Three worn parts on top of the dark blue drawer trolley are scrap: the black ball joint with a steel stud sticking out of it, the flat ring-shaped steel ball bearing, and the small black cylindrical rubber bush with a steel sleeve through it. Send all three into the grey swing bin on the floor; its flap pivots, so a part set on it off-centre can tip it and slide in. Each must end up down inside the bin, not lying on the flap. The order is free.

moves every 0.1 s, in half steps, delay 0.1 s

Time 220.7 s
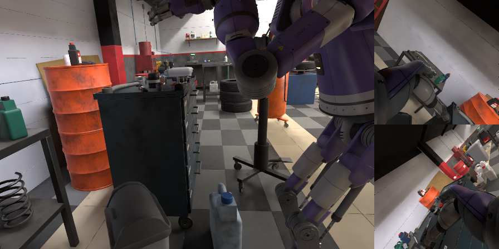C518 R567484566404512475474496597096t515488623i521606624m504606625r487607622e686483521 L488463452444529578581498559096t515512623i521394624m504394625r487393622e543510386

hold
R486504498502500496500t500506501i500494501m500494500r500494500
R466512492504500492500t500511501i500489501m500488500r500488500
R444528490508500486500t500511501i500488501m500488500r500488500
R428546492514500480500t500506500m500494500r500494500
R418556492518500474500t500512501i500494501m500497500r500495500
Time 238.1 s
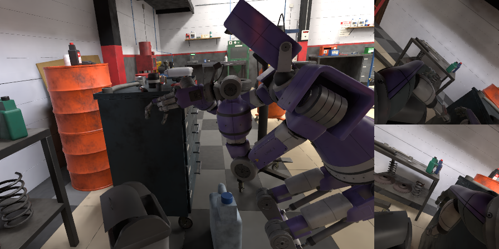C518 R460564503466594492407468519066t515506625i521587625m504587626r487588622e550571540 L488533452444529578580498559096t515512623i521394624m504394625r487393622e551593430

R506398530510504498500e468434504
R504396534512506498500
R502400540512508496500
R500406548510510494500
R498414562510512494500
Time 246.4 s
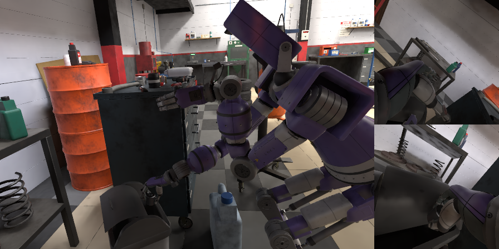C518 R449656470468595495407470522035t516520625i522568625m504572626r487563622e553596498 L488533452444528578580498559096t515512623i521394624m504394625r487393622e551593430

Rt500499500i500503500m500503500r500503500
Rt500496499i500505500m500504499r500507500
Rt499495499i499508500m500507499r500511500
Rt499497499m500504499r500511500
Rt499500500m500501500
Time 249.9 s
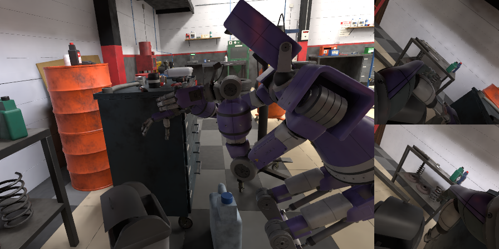C518 R462579489469595496407469478090t515494624i521599625m504600625r487600622e551572541 L488533452444528578580498559096t515512623i521394624m504394625r487393622e551593430

R520398532512490496500
R520396534514490496500e482428520
R520398536514490494500
R520400540514488494500
R520404546514488494500
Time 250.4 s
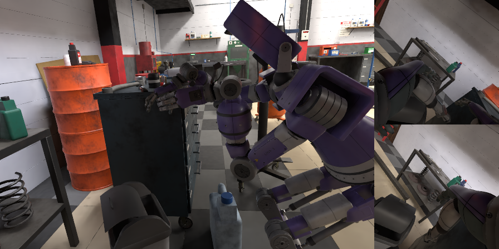C518 R467552498473596505409476465090t515494624i521599625m504600625r487600622e547554546 L488533452444529578580498559096t515512623i521394624m504394625r487393622e551593430

R520406554514488494500
R520408560514488494500
R518422570514486492500
R518432580512484494500
R520444590512480494500
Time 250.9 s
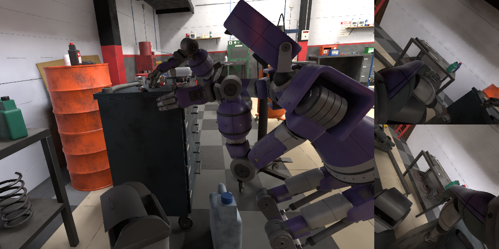C518 R473527514477596515413487452090t515494624i521599625m504600625r487600622e545537548 L488533452444528578580498559096t515512623i521394624m504394625r487393622e551593430

R522456598512478494500
R522476600510478496500
R522488606510476496500
R522500608510476498500
R522508608508476498500
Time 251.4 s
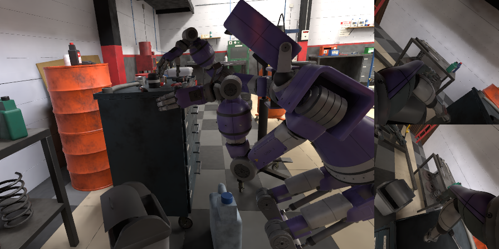C518 R479518540478596519424496435090t515494624i521599625m504600625r487600622e551529553 L488533452444528578580498559096t515512623i521394624m504394625r487393622e551593430

R524516606506480498500
R522520600504484500500
R520520588502488500500
R518520574
R516516556502498500500
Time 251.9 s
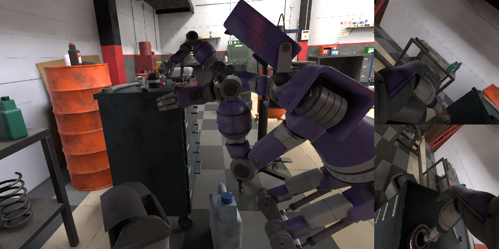C518 R484522567475595518437499422090t515494624i521599625m504600625r487600622e556525556 L488533452444528578580498559096t515512623i521394624m504394625r487393622e551593430

R512512542
R506506522
R502500506
hold
hold
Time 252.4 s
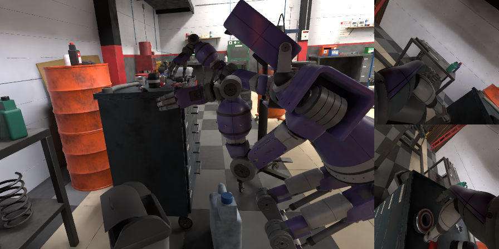C518 R487524576475595519438499422090t515494624i521599625m504600625r487600622e558523557 L488533452444528578580498559096t515512623i521394624m504394625r487393622e551593430

R498520502
R496542502
R494556504498500500500e518538516
R494558506t500504500i500497500m500498500r500498500e520536514
R496550506t500509500i500491500m500492500r500493500
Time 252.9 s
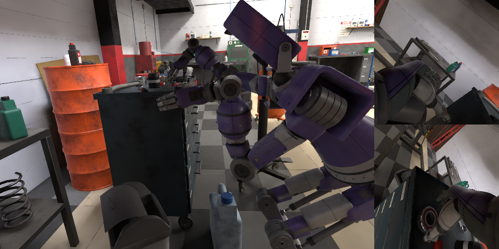C518 R486531577475595519438499422090t515494624i521599625m504600625r487600622e560528559 L488533452444529578580498559096t515512623i521394624m504394625r487393622e551593430

R496534502t500513500i500488500m500488500r500489500
R498518500t500512500i500488500m500488500r500489500
Rt500512500i500488500m500488500r500489500
Rt499500500i500488500m500496500r500489500
Rt500508500i500498500m500498499r500496500
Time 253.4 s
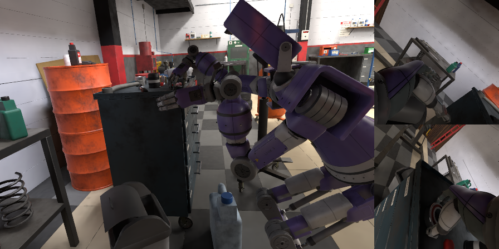C518 R485539577475595518438499422066t515506624i521585625m504588626r487587622e562533561 L488533452444528578580498559096t515512623i521394624m504394625r487393622e551593430

Rt501526498i500491500m500494499
Rt503543492i500484498m500490498
Rt503544490i500479497m500487498r500495499
Rt503543489i500477496m500485497r501492499
Ri500476496m500483497
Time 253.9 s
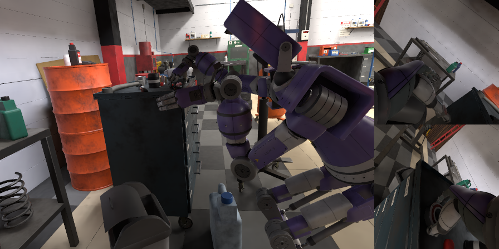C518 R485539578475595518438499422062t516510625i521585625m504589625r487583622e562533561 L488533452444528578580498559096t515512623i521394624m504394625r487393622e551593430

Rt502542489
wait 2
R498480494
R496456484
R492436458502500502500m501484498r500493499
R490428432502502502500r500497500
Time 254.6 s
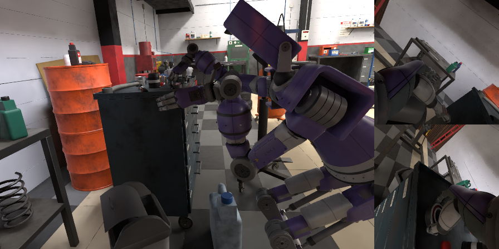C518 R485535576476595518438499422060t516511625i522583625m503588625r488579621e560531560 L487533452444529578580498559096t515512623i521394624m504394625r487393622e551593430

R486434416500508502500
R482444404496512504500
R480456396492518504500
R478466392490522504500e484502488
R478478392488524504500e482508486
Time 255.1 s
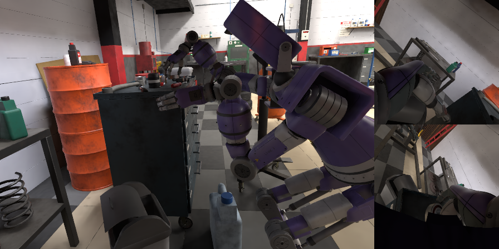C518 R481520554475595519431496428060t516511625i522583625m503588626r487579622e554528556 L488533452444529578580498559096t515512623i521394624m504394625r487393622e551593430

R478490392486524506500e478514484
R478506392486524506500
R478522396484524504500
R476540402482522504500t501541489i498477497m502483497r500498500
R476554412482520504500
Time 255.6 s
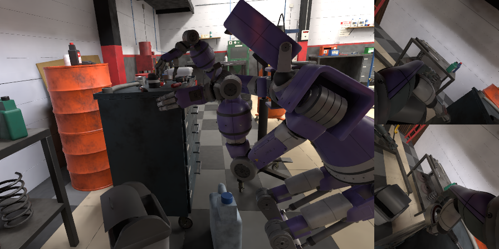C518 R475520524475596513417486446060t516511625i522583625m503588626r487579622e549533551 L488533452444529578580498559096t515512623i521394624m504394625r487393622e551593430

R478570422482520504500
R478582432482518506500
R480590444482516506500
R482596454482516504500
R482600460482516502500
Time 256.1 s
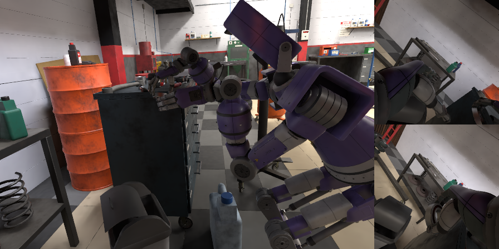C518 R469540504472596502410475465060t516511625i522583625m504588626r487579622e547548548 L487533452444529578580498559096t515512623i521394624m504394625r487393622e551593430

R482602464484514502500
R482604466484516502500
R482602470484518502500e520560486
R482602470484518502500
R482602470486518500500
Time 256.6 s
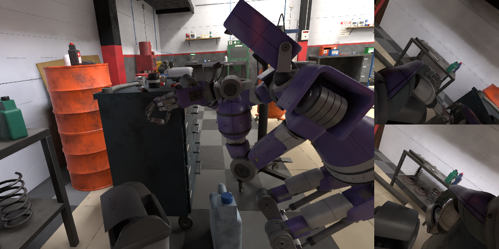C518 R464568494470595491406469484060t515511625i522583626m504588626r487579622e551566545 L487533452444529578580498559096t515512623i521394624m504394625r487393622e551593430

R482602468486522500500
R480604464486526500500
R480604460488530498500
R480598458490532498500
R480594454490534498500e496548426
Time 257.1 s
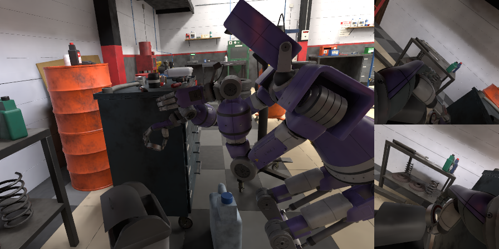C518 R458596484468594486405469509060t515511625i522583626m504588626r487580622e554583533 L487533452444529577580498559096t515512623i521394624m504394625r487393622e551593430

R480592452490536496500e492542418
R478590454494534496500e490534414
R480590454498530498500e490524416
R484596456500524498500
R486600460502520496500
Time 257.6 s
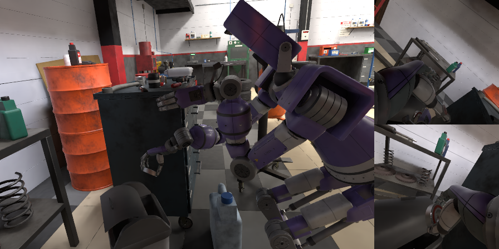C518 R453621472467594489412473539060t515511625i522583626m504588626r487580622e553593512 L487533452444529577580498559096t515512623i521394624m504394625r487393622e551593430

R488596472502516498500
R492586480502510498500
R496576488502506498500
R496564492500504500500
R498550498e490492478
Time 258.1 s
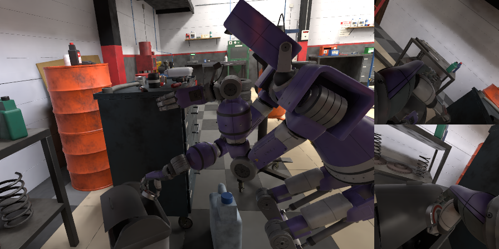C518 R450646465468595494417475549060t515511625i522583626m504588626r487580622e551595494 L488533452444529577580498559096t515512623i521394624m504394625r487393622e551593430

R500538500t504541489i497477496r501497500e486490490
R498518502e490492496
Re496498498
hold
Rr501500500
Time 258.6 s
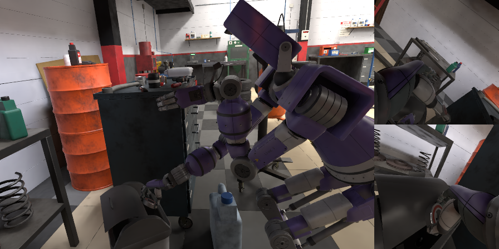C518 R450655465468594494417475550060t515511625i521583625m504588626r487579622e549593491 L488533452444528578580498559096t515512623i521394624m504394625r487393622e551593430

R500500500t502532494i498482498m501487498
Rt501511500i499494500m501496500
R500496500t500499500i500501500m500501500r500501500
Rt500499500m500501500
Rt499492500i501506500m499505500r499505500
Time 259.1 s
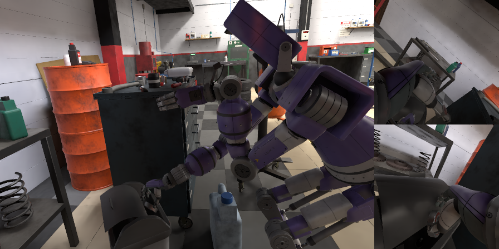C518 R450654465468594494417475550055t516514625i520581625m504587626r488580622e549593491 L488533452444528578580498559096t515512623i521394624m504394625r487393622e551593430

Rt500488499i500510500m500509500r500511500
Rr500511500
Rt500495500i500504500m500504500
Rm500499499
Rm500497500
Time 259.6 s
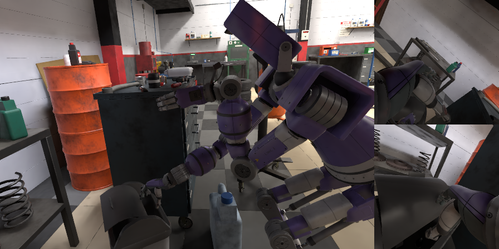C518 R450655465468594494417475550078t515501624i521592626m504596626r487592622e549593491 L488533452444529578580498559096t515512623i521394624m504394625r487393622e551593430

R500498500t500501500m500496500
Rm500497500
R500498500
R500498500
hold
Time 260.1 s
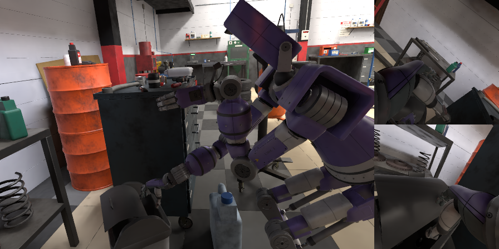C518 R450654465468594494417475550074t515502624i521591626m504592625r487592622e549593491 L488533452444528578580498559096t515512623i521394624m504394625r487393622e551593430

R500498500
hold
hold
hold
hold
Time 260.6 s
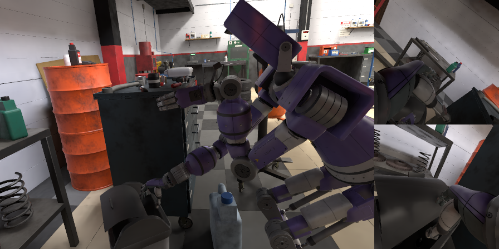C518 R450654465468594494417475550074t515502624i521591626m504591625r487592622e549593491 L488533452444528578580498559096t515512623i521394624m504394625r487393622e551593430

R500498500
R500488498504496500500
R498478496506490500500t500497500i500503500m500503500r500503500
R498474494508480498500t500491500i500509500m500509500r500509500
R496476494512472498500t500486499i500510500m500514500r500513500
R496476494514468500500i500508500m500512500r500509500
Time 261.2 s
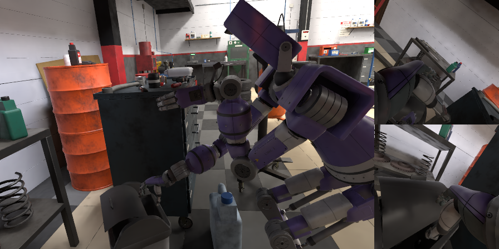C518 R450650464469595495413474542081t515499625i521595626m504595625r487595622e549593494 L488533452444528578580498559096t515512623i521394624m504394625r487393622e551593430

R496478492514466500500i500506499r500507499
R496478494516466500500
R494480494516466500500e486484534
R494484490514466498500
R492484488514468498500
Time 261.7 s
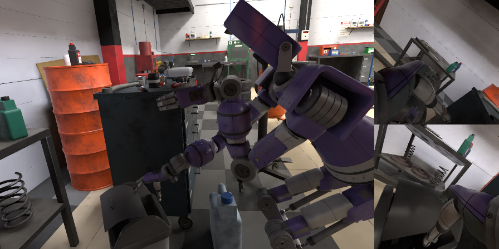C518 R449644462470595499405470510096t515488623i521605624m504606626r487607621e548591502 L488533452444528578580498559096t515512623i521394624m504394625r487393622e551593430

R492484486514468500500
R492488484514466500500
R490494482514466498500
R488498482514466498500
R488502482512470498500
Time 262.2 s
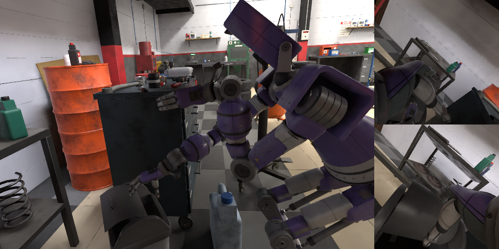C518 R446641459470595503407472476096t515488623i521605624m504606626r487607621e543585506 L488533452444528578580498559096t515512623i521394624m504394625r487393622e551593430

R490508484510476500500
R492514484508484500500
R494520486504492500500
R494522490502496500500
R496522496
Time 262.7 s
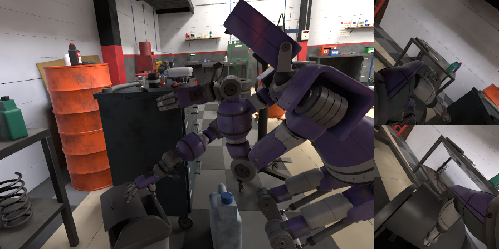C518 R444644454470595506413475457096t515488623i521606624m504606626r487607621e538581502 L488533452444528578580498559096t515512623i521394624m504394625r487393622e551593430

R500520498
R502522498
R500522500
R500520502
R500516500
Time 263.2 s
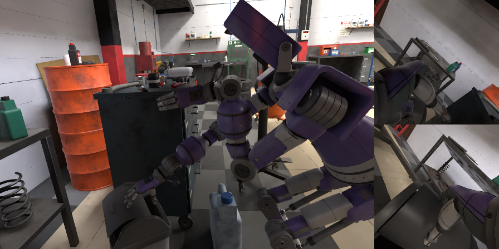C518 R443649454469595506414475456096t515488623i521607624m504607625r487607621e538582497 L488533452444528578580498559096t515512623i521394624m504394625r487393622e551593430

R500514500i501498501
R500510500i501497501
R502508500m500499500
R502508500i500496501
R500508500
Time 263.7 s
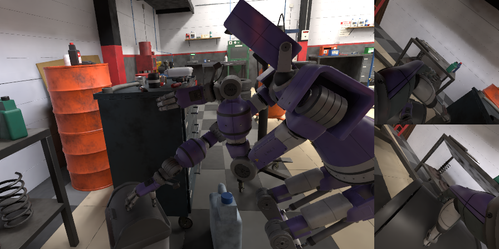C518 R443652454469595506414475456096t515488623i521608623m504607625r487607621e538582494 L488533452444529578580498559096t515512623i521394624m504394625r487393622e551593430

R500508502
Ri501495502
Ri501495502
Ri501494501m501499500
Ri501493502
Ri501492502
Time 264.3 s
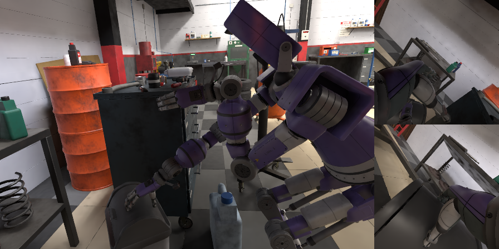C518 R443653453469595505414474456096t515487623i521608623m504607625r487607621e538582493 L488533452444528578580498559096t515512623i521394624m504394625r487393622e551593430

Rt501502501i501490504
Ri501488504m500498501
Ri501487504
R504502502t501503501i501487503
R506482504i500487503
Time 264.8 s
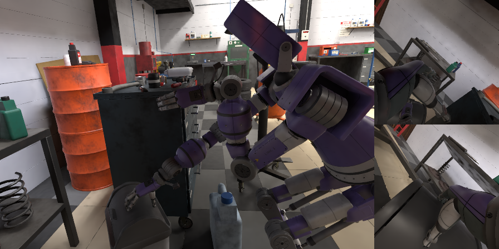C518 R443652453469595505414474456096t515486623i521606624m504606626r487607621e538582493 L488533452444528578580498559096t515512623i521394624m504394625r487393622e551593430

R512456504m500501500
R524428506t500501500i500492501e506492580
R536410508t500499500i500506499
R554412514i500512498
R564422516i500512498
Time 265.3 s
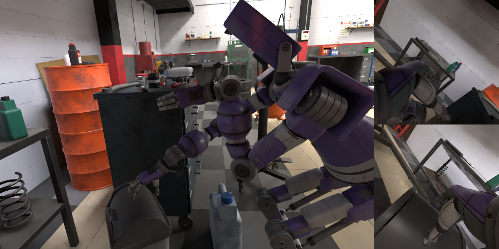C518 R448638455469595506414475456096t516489623i521594627m504606626r487607621e540581509 L488533452444528578581498559096t515512623i521394624m504394625r487393622e551593430

R564434516
R556448514
R542462510
R530472508
R516488504e502490516
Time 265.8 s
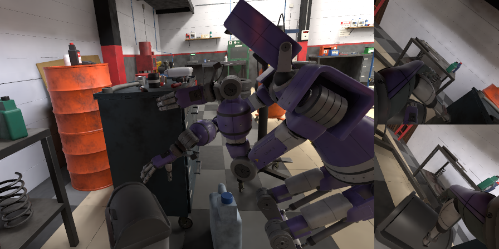C518 R464622459469595506414475456096t516488623i521605624m504606626r487607621e546581525 L488533452444528578581498559096t515512623i521394624m504394625r487393622e551593430

Re498492506
hold
hold
hold
hold
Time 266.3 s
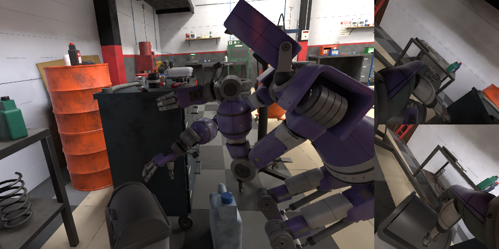C518 R465621459470595506414475456096t516488623i521605624m504606626r487607621e547579527 L488533452444528578580498559096t515512623i521394624m504394625r487393622e551593430

hold
hold
hold
hold
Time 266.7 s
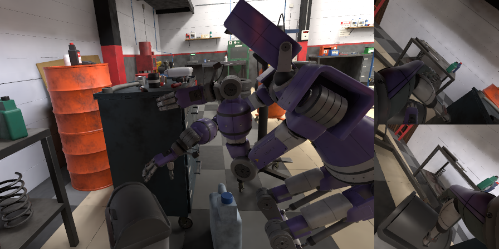C518 R465621459470595506414475456096t516488623i521605624m504606626r487607621e547579527 L488533452444528578580498559096t515512623i521394624m504394625r487393622e551593430

hold
hold
hold
hold
hold
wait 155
done
